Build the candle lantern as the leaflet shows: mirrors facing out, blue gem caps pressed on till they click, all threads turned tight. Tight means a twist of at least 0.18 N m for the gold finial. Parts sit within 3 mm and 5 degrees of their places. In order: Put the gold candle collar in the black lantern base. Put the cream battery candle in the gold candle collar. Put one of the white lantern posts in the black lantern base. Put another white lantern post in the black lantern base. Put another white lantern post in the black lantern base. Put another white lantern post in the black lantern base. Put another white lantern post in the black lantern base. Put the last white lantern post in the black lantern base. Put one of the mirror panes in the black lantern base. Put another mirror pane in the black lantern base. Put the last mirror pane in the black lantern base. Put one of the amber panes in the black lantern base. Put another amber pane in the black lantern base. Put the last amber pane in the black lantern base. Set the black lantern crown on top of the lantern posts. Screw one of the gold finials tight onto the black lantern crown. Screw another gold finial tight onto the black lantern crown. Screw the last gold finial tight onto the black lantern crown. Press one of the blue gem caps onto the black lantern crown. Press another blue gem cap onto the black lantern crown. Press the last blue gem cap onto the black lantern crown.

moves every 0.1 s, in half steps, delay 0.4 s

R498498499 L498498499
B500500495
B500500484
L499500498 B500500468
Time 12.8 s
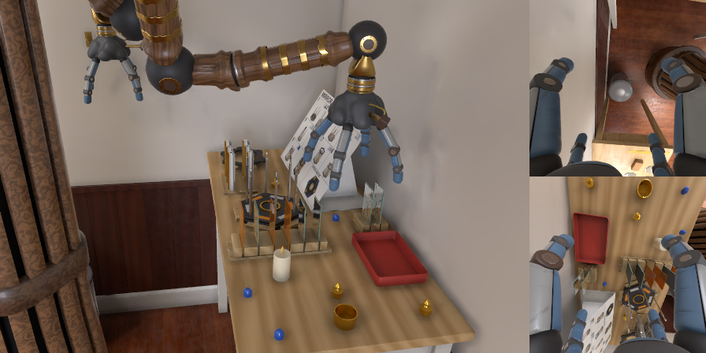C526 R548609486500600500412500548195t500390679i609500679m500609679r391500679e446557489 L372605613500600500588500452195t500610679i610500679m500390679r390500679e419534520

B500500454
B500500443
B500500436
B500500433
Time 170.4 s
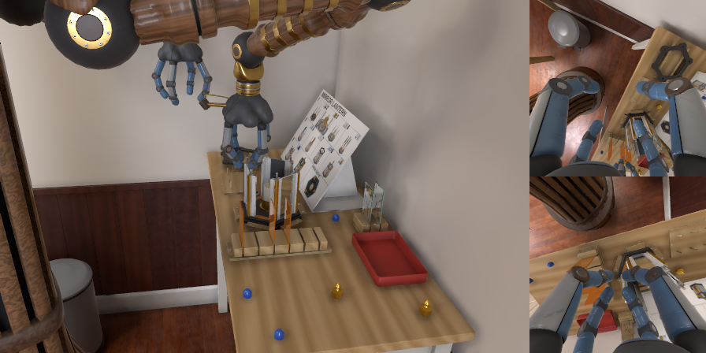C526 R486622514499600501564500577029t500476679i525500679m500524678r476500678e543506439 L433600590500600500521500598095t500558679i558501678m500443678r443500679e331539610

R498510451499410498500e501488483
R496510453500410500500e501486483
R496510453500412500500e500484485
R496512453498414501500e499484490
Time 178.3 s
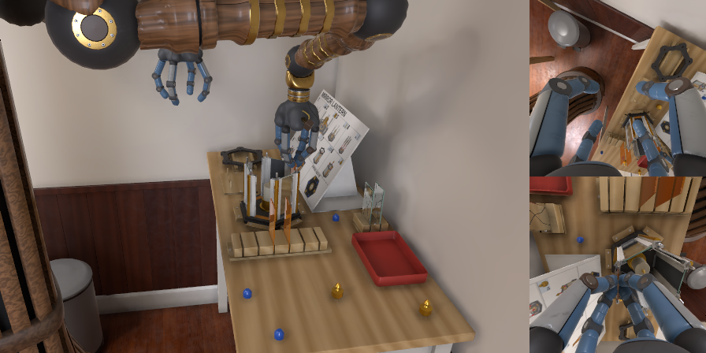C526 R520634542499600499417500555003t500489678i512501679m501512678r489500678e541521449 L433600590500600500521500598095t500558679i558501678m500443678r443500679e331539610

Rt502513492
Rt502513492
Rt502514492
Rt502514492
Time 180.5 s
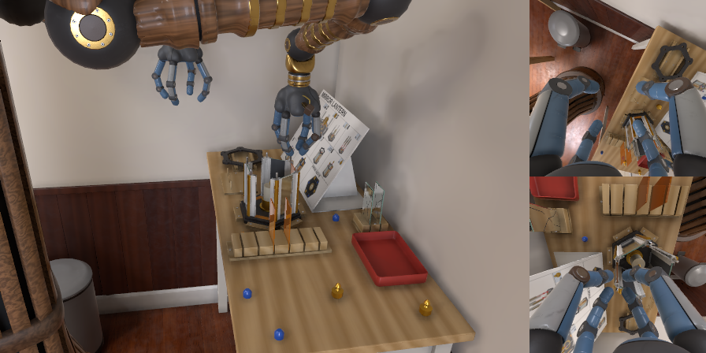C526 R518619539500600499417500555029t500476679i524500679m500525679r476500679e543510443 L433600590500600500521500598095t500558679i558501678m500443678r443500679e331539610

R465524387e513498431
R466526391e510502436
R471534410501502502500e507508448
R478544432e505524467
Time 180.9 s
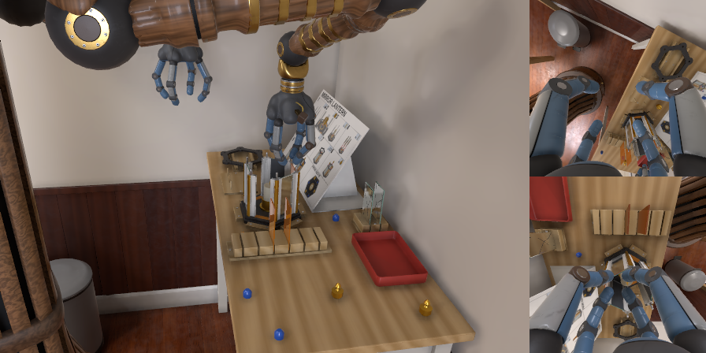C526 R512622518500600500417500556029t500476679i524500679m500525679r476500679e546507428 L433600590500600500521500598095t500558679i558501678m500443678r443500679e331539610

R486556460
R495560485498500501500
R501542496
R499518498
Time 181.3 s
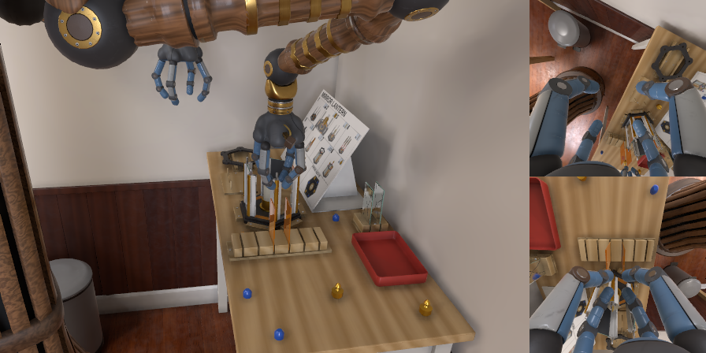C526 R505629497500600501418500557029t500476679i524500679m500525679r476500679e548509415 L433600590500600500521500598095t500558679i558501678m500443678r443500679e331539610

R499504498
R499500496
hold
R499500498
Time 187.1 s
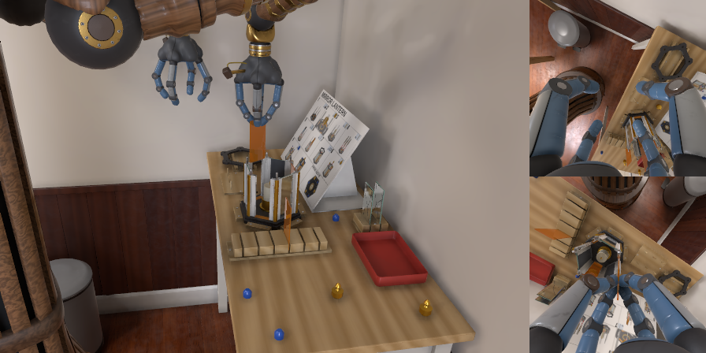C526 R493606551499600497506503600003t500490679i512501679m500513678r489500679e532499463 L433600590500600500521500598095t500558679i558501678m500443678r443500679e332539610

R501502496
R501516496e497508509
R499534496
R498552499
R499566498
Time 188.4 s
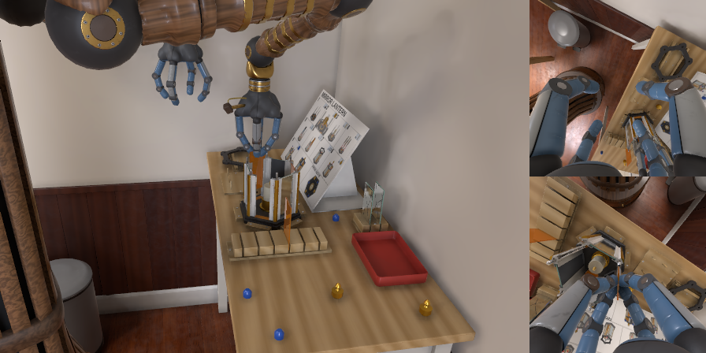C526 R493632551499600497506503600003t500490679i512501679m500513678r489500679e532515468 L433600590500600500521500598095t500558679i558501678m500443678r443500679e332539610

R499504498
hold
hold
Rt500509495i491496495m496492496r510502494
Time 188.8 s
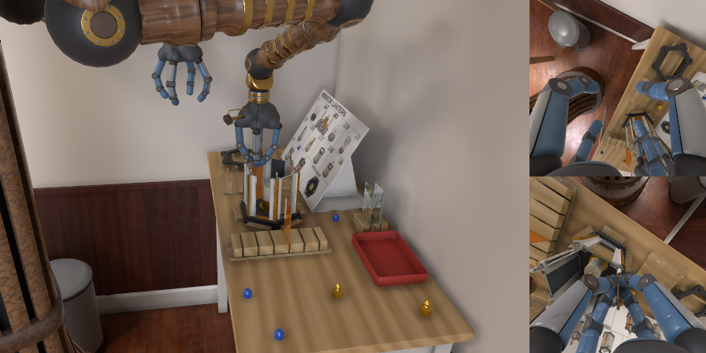C526 R493637551499600497506503600003t500490679i512501679m500513678r489500679e531517469 L433600590500600500521500598095t500558679i558501678m500443678r443500679e331538610

Rt500499500i499500500m500499500r501500500
Ri501500500m500501500r499500500
Rt500499500i502500500m500502500r499500500
Rt500499499i502499499m499502499r498501499
R499494496t500498499i502499499m499502499r498500499
R499476498t500489500i509498500m499509500r491500499
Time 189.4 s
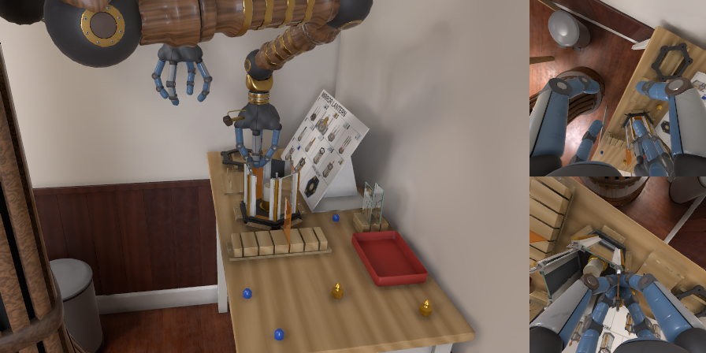C526 R493637551499600497506503600007t500488680i513502679m501514679r488500680e531517469 L433600590500600500521500598095t500558679i558501678m500443678r443500679e332538610

R499454498t500485500i513498500m500512501r487500500
R499432498t500490500i509499500m500510501r490500500e500460494
R501418496500498500500t500497500i504500501m500504501r495500501e499446490
R506430484500492500500m500499501
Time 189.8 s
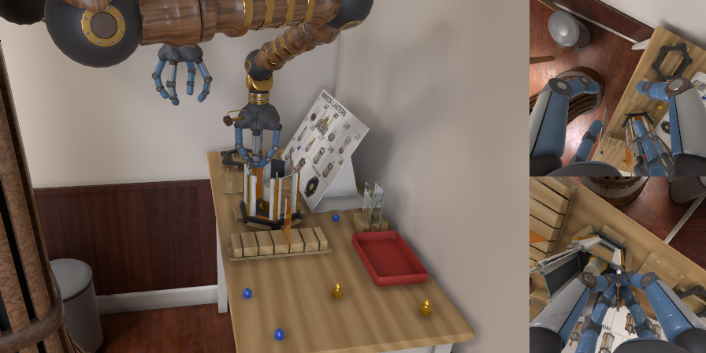C526 R493635551499600497506503600014t500484679i516501678m500517678r485500678e531516468 L433600590500600500521500598095t500558679i558501678m500443678r443500679e332538610

R513456465500484500500t500502500i499500500m500498500
R523486437500468500500t500501500
R535508413501456502500e535494429
R538518397501448502500e538494416
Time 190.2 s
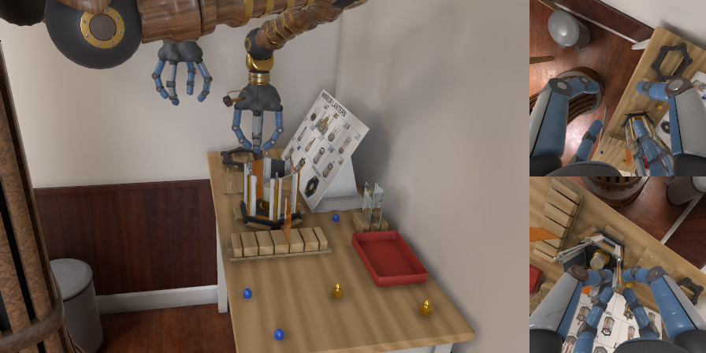C526 R493620550500600498503502600032t500475679i525500679m500526679r475500679e532506465 L433600590500600500521500598095t500558679i558501678m500443678r443500679e332539610

R541520392500446500500e536502412
R539520392500446500500e531500409
R539520392501444502500e525498409
R538520391501444502500e520496406
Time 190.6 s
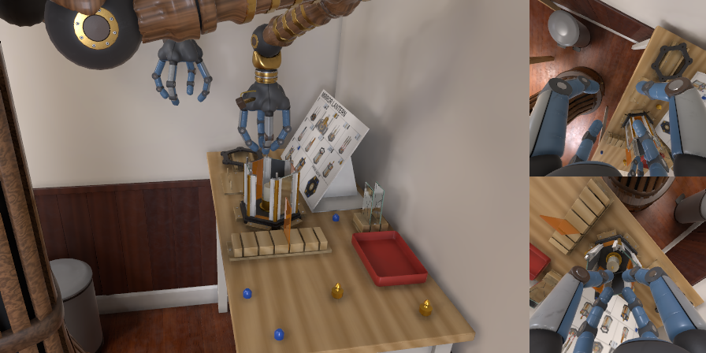C526 R500620533500600499472501596029t500476679i524500679m500525679r475500679e540503449 L433600590500600500521500598095t500558679i558501678m500443678r443500679e332539610

R538522397500448500500e516496412
R529530416500458500500e510508435
R520538440500470500500e507518460
R511552467
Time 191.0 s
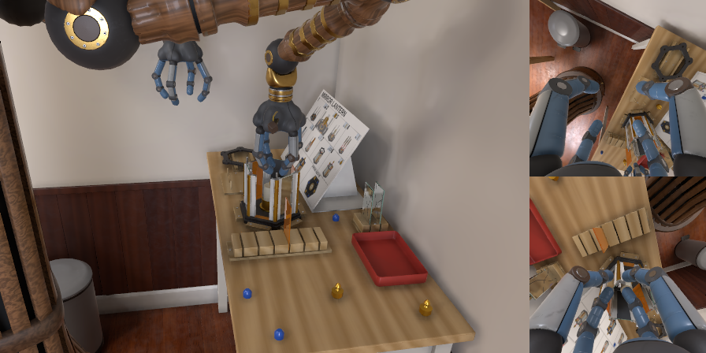C526 R509625509500600500434500575029t500476679i524500679m500525679r475500679e546501427 L433600590500600500521500598095t500558679i558501678m500443678r443500679e331539610

R505560488498496499500
R499542498
R499518498
hold
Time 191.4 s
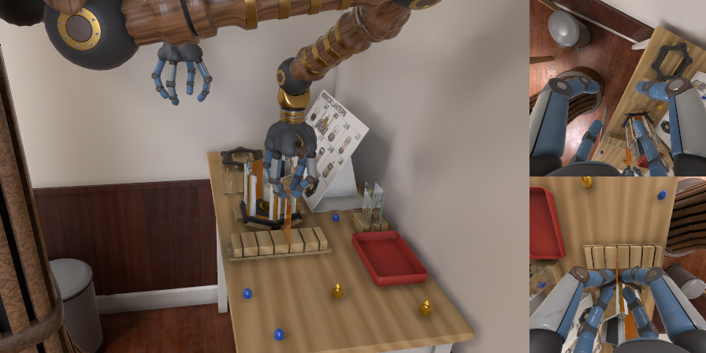C526 R514634495500600500418500558029t500476679i524500679m500525679r475500679e548505416 L433600590500600500521500598095t500558679i558501678m500443678r443500679e331539610

R499500496502500499500
hold
hold
hold
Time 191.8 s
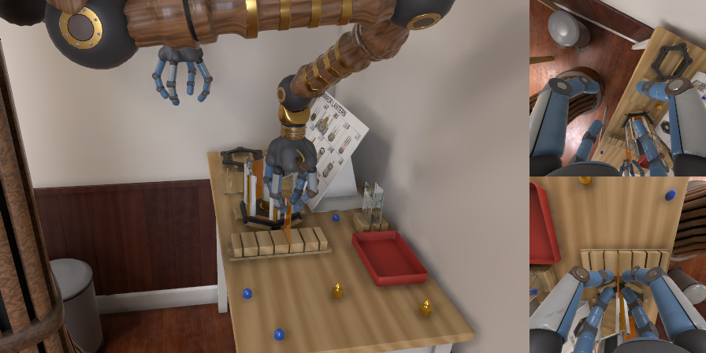C526 R514640495500600499418501557029t500476679i524500679m500525679r475500679e548510417 L433600590500600500521500598095t500558679i558501678m500443678r443500679e331539610

Rt500505500i496500500m500495500r505500500
R498500499
Rt500505500i495500500m500495500r506500500
Rt500505500i495500500m500495500r506500500
Rt500505500i495500500m500495500r506500500
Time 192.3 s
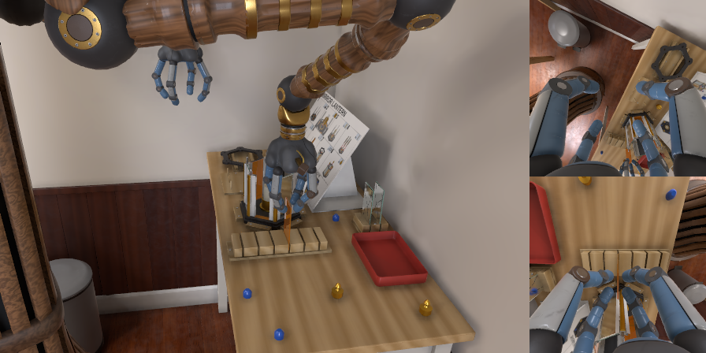C526 R514640495500600500418500557029t500476679i524500679m500525679r475500679e548510417 L433600590500600500521500598095t500558679i558501678m500443678r443500679e331539610

Rt500506500i495500500m500495500r506500500
Rt500506500i495500500m500494500r507500499
Rt500506500i495500500m500494500r507500499
Rt500500499i499500499m500499499r507500499
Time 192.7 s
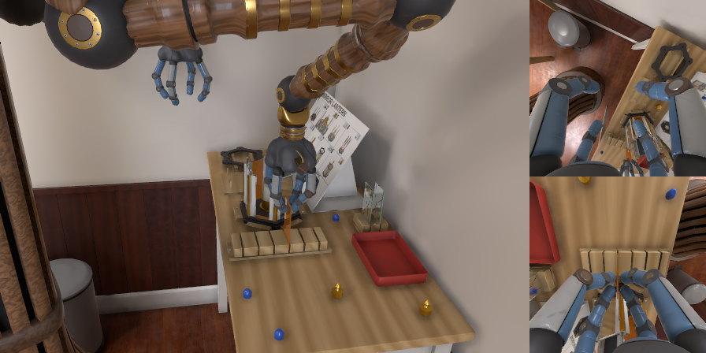C526 R514640495500600500418500557016t500483679i519500679m500519679r482500680e548510417 L433600590500600500521500598095t500558679i558501678m500443678r443500679e331539610

Rt500506496i492499495m499492495r508500495
Rt500511493i485499491m499484490r515500490
Rt500516491i479499487m498478486r521501485
R499486498m498480487
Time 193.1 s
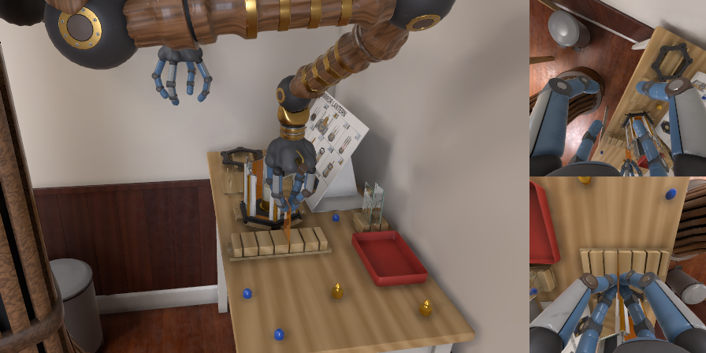C526 R514640495500600500418500557007t500488680i515501680m501514680r487500680e548510417 L433600590500600500521500598095t500558679i558501678m500443678r443500679e331539610

R499464498i482498489m498481488r520501487e497472497
R498436501500498500500e493452496
R495410504500494500500e489438491
R488396514500482500500e485432498
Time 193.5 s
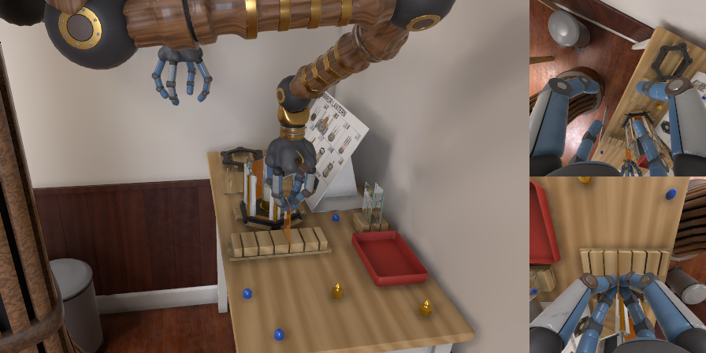C526 R514640495500600500418500557003t500489678i512501678m501512678r489500679e548509417 L433600590500600500521500598095t500558679i558501678m500443678r443500679e331539610

R482394530498466501500e484438511
R471400548499448502500e488464522
R463410565499430502500e498504534
R458418575498420501500
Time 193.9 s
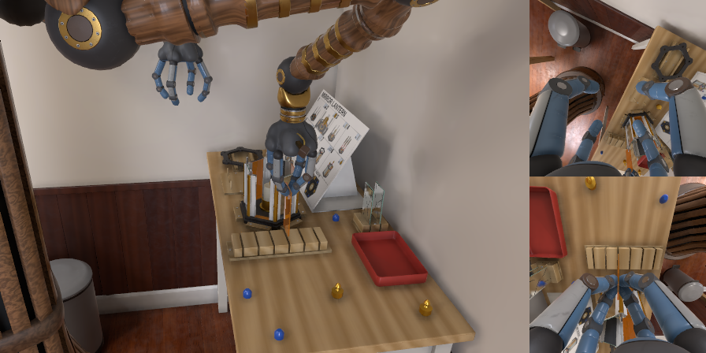C526 R513624496501600500416501554003t500489678i512501678m501512678r489500679e545495415 L433600590500600500521500598095t500558679i558501678m500443678r443500679e331539610

R455426580500414500500
R457446571500422500500e489504568
R467476551500442500500i482497489m497482488e490510557
R480510531501466502500e497522538
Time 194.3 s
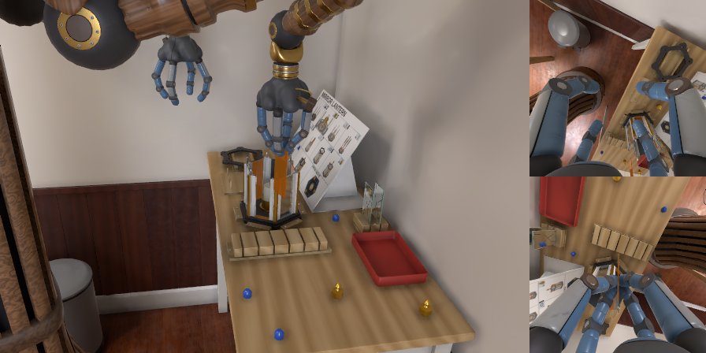C526 R507603509500600500401500512003t500489678i512501678m501512678r489500679e544491423 L433600590500600500521500598095t500558679i558501678m500443678r443500679e331539610

R493544511501486502500e504536526
R499550498502496499500e505536517
R499530496e504522507
R499510496e501510504
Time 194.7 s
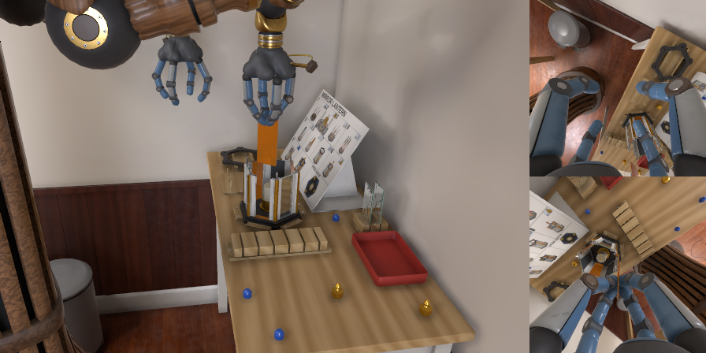C526 R499594523501600499408500461003t500489678i512501678m501512678r489500679e542492434 L433600590500600500521500598095t500558679i558501678m500443678r443500679e332539610

Re501504502
Rt500514491m496482489r520502487
R499498498
hold
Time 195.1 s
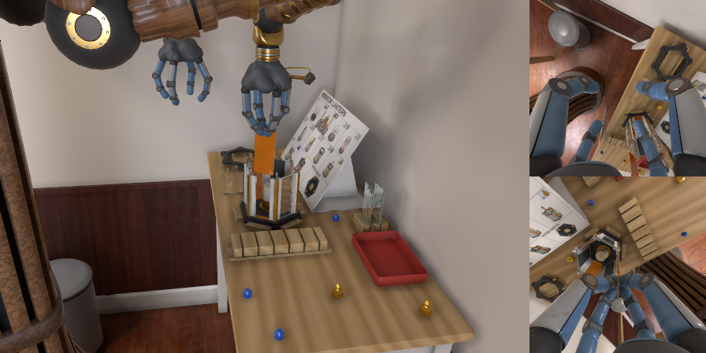C526 R498603524500600500409500458003t500489678i512501678m501512678r489500678e542497436 L434600590500600500521500598095t500558679i558501678m500443678r443500679e332539610

Ri483496490
hold
R499500496502498499500
R497502497501496498500
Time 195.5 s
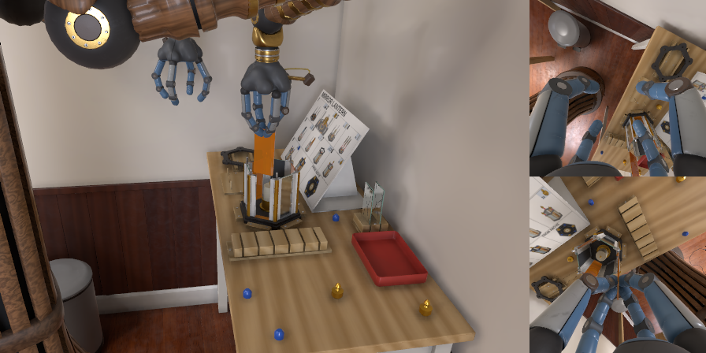C526 R498603524500600500409500458003t500489678i512501678m501512678r489500679e542497436 L433600590500600500521500598095t500558679i558501678m500443678r443500679e331539610

R499506496501496498500
R499510496
R499514496
R499514496
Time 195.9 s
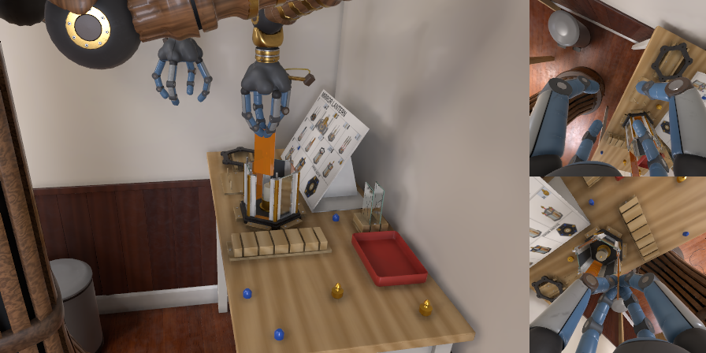C526 R498603524501600500410501457003t500489678i512501678m501512678r489500678e542497437 L433600590500600500521500598095t500558679i558501678m500443678r443500679e331539610

R499510496m495482489
R499504498
hold
hold
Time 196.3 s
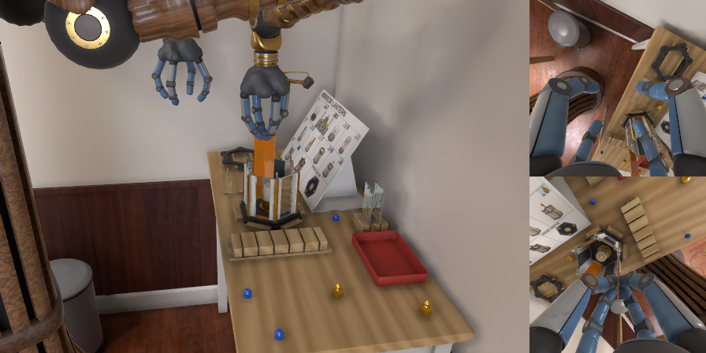C526 R498606524502600501410502456003t500489678i512501678m501512678r489500678e543499437 L433600590500600500521500598095t500558679i558501678m500443678r443500679e331539610

hold
R501516496
R501536496e502522508
R499554496e502532514
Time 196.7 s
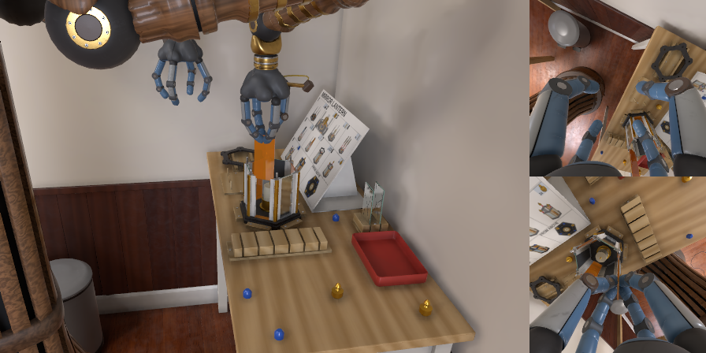C526 R498607524502600501410502456003t500489678i512501678m501512678r489500679e543500437 L433600590500600500521500598095t500558679i558501678m500443678r443500679e331539610

R499566496e503542516
R499572498502500499500t500515491i483495490m494483490r520503487e503548516
R499572498e502548514
R499564496
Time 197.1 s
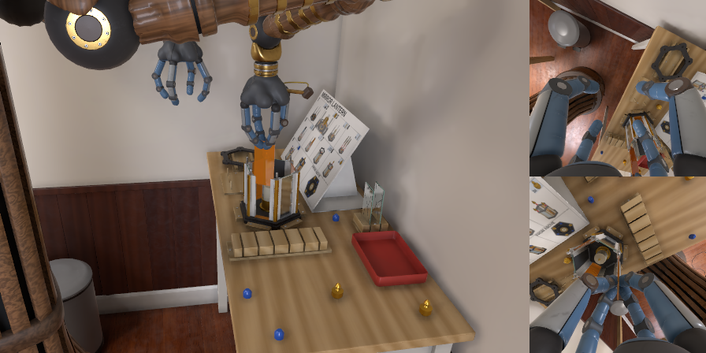C526 R498614524501600501410502456003t500489678i512501678m501512678r489500679e543504439 L433600590500600500521500598095t500558679i558501678m500443678r443500679e331539610

R499554496
R501536496
R499524496
R497514497
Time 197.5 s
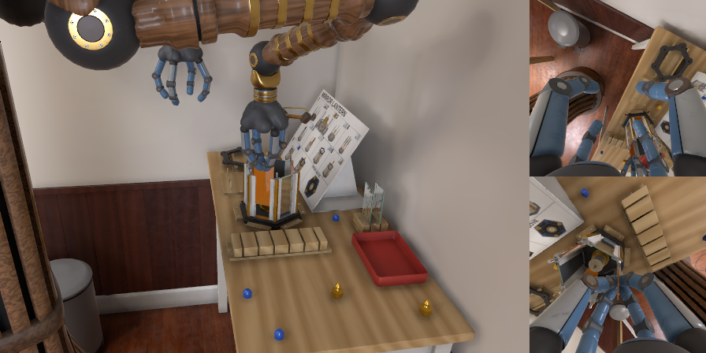C526 R498631524501600501410502456003t500490678i512501678m501512678r489500679e543514442 L433600590500600500521500598095t500558679i558501678m500443678r443500679e331539610

R499508498
R501504498
hold
hold
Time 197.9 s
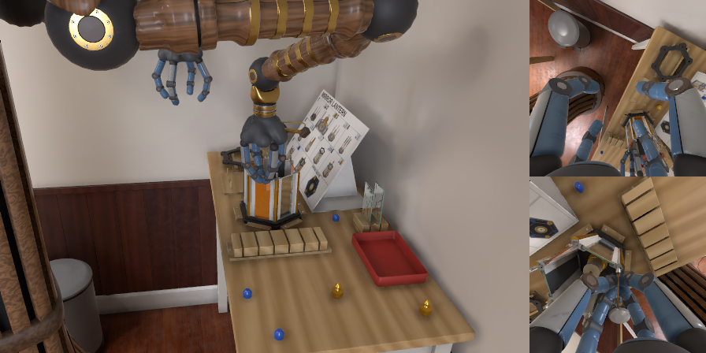C526 R498637524502600501410502456003t500490678i512501678m501512678r489500679e544519443 L433600590500600500521500598095t500558679i558501678m500443678r443500679e331539610

Rt500508495i492497495m497491495r511502494 L511498507500494500500t500506500i505499500m500494500r494500500
R499500498t500500499i499500500m500499500r501500500 L525500520500484500500t500511500i511499500m500488500r488500500
Rt500499500i501500500m500501500r499500500 L542522536500470500500t500516500i516500500m500483500r483500500
Rt500499500i501500500m500502500r498500500 L557548550500458500500t500517500i518500500m500482500r482500500
Rt500499499i502500499m499502499r498501499 L563564557500452500500t500518500i519500500m500481500r482500500e558538506
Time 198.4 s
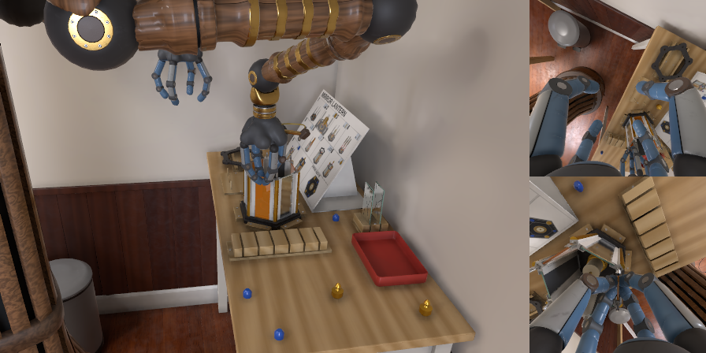C526 R498637524502600501410502456003t500490678i512501678m501512678r489500679e544519443 L433600590500600500520500598095t500558679i558501678m500443678r443500679e332539610

R499496496t500498499i502499499m499502499r498501499 L566572560502450499500t500518500i519500500m500481500r482500500e562536505
R499478496t500490500i509499500m499509500r490500500e500486500 L566576560504450499500t500516500i519500500m500481500r481500500
R499454496t500488500i512498500m499512500r487500499e499468496 L566576560504450499500t500514500i515500500m500486500r485500500
R498428494t500491501i509499501m499508501r491500500e499454490 L566578560503450497500t500510500
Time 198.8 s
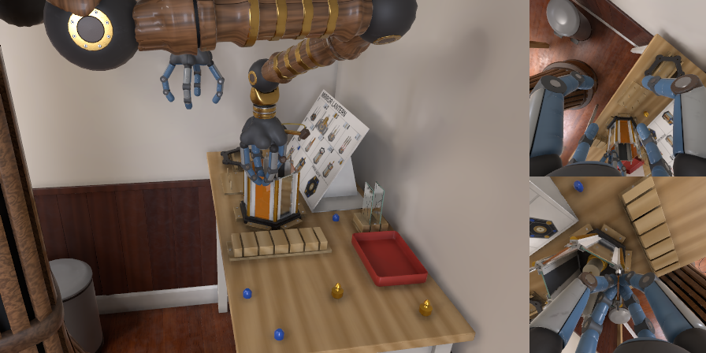C526 R498638524502600501410502456008t500487679i514502678m501515679r487500679e544519443 L444607600500600499495501600132t500576679i575500679m500425679r425500679e342545612

R500414492i503499501m500503501e501450481 L566582560503450497500
R512420478r499500501e504448465 L563578558504452499500
R525442457t500501500m500499500r500500501 L562582555504454499500t500499500
R544458431 L556582548503460497500
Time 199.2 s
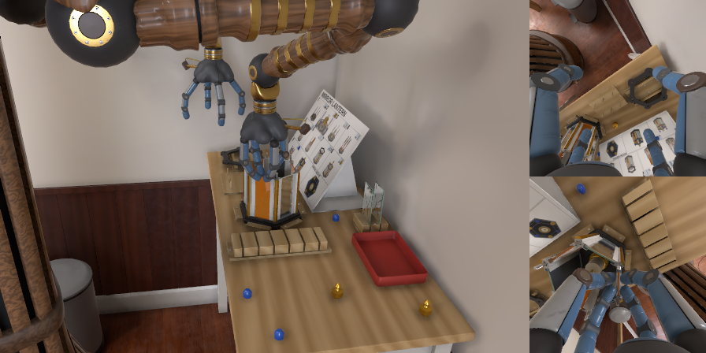C526 R498631524502600501410502456027t500477678i523500678m500523678r478500678e544512441 L459625614499600498457501590173t500597679i597500679m500404679r403500679e357554611

R557468412499500502500e513472402 L547582538505466496500
R563474404e508472393 L530580524506478498500
R565472402e502474387 L515570514504488499500
R561472405e495476391 L504544505
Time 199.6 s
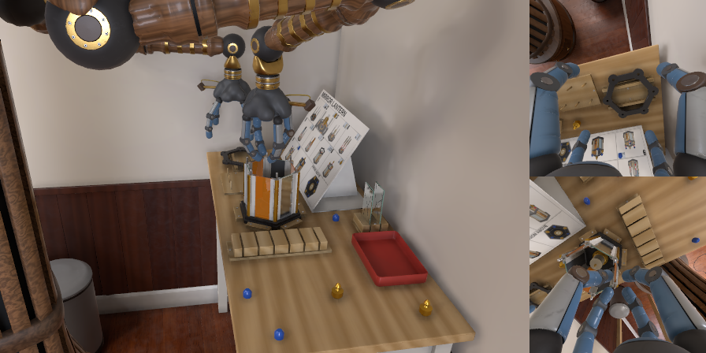C526 R502615518502600502410503456029t500475679i524500679m500524679r475500679e545502428 L473644627499600498428501569178t500600679i599500679m500402679r402500679e373563608

R562472407498500501500e489476393 L500518500
R560476407e484480396 L500504500
R561476409e478480404
R559478411498500501500e474482412 L499500498
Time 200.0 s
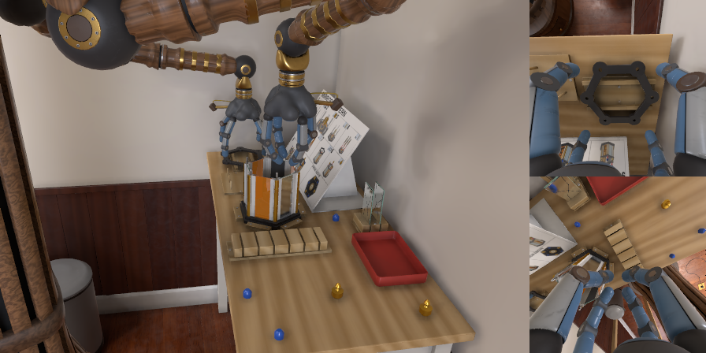C526 R516609496501600502410502456029t500476679i524500679m500524679r476500679e545494402 L479660632499600499418500557177t500599679i599500679m500402679r402500679e380570604

R556480415e477510407
R555480419498500501500e478532406
R550484423e475520424
R537494441e479506452
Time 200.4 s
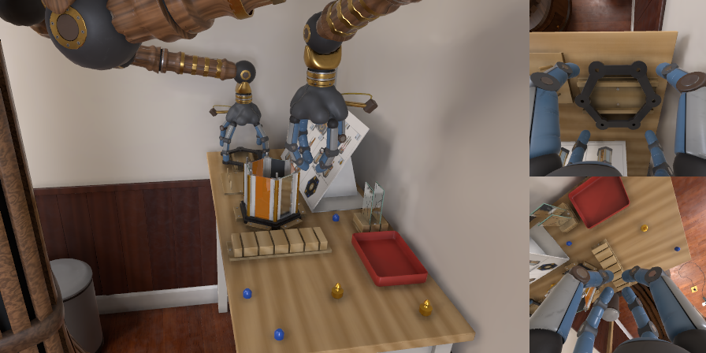C526 R530604476501600501410501456029t500476679i524500679m500524679r476500679e540489378 L479662633500600500418500557177t500599679i599500679m500402679r402500679e380570604

R525498463498502501500e489502478
R512500484
hold
hold
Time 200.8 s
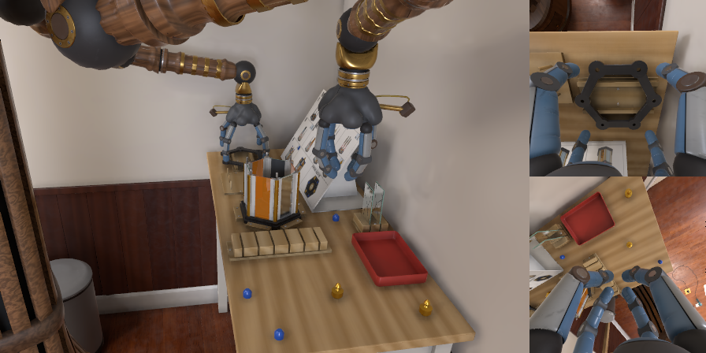C526 R541600458500600501410500455029t500476679i524500679m500524679r476500679e533492359 L479662632500600500418500558177t500599679i599500679m500402679r402500679e380570604

hold
hold
hold
R496498499
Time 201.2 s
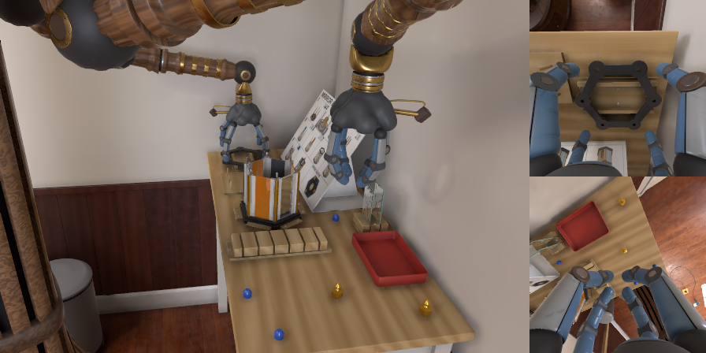C526 R544600455499600500410499456029t500476679i524500679m500524679r476500679e533492358 L479662633500600500418500557177t500599679i599500679m500402679r402500679e380570604

L496498501
hold
hold
hold
L498510499
